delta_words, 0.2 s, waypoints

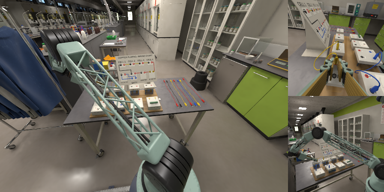R -396 505 780, 82 55 13, 14 2 -99, 12. Base. Camera 646, 0 63 78, 100 0 0

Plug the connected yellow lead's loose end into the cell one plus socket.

R down 8 away 1 tipleft 1 close 12 B500500500
